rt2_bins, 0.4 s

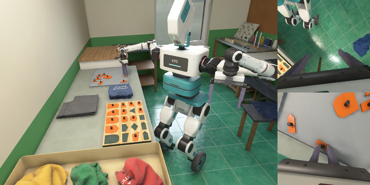R 17 -713 804, 0 0 -100, -33 -94 0, 27. L 320 430 1015, 0 0 -100, -35 94 0, 128. Base. Camera 1216 702 1529, -62 -63 -46, -70 72 -4

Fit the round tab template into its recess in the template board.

0 128 128 128 128 128 128 242 128 128 128 128 128 128 0 128 128 128
